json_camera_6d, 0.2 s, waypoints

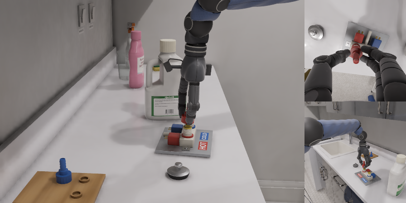R 106 38 1101, -7 94 33, -5 -33 94, 27, tips 0 -25 176, 15 25 177, -15 24 178. Base. Camera 469, 0 -96 -29
{"arm": {"position": [0.106, 0.038, 1.101], "rotation": [-0.996, -0.047, -0.071, -0.052, -0.330, 0.943], "gripper": 0.027, "thumb": [0.000, -0.025, 0.176], "index": [0.015, 0.025, 0.177], "middle": [-0.015, 0.024, 0.178]}, "base": [0.000, 0.000, 0.000]}

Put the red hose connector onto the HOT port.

{"arm": {"position": [0.105, 0.048, 1.105], "rotation": [-0.998, 0.011, -0.056, -0.056, -0.305, 0.951], "gripper": 0.012, "thumb": [0.000, -0.008, 0.169], "index": [0.015, 0.011, 0.173], "middle": [-0.015, 0.011, 0.173]}, "base": [0.000, 0.000, 0.000]}
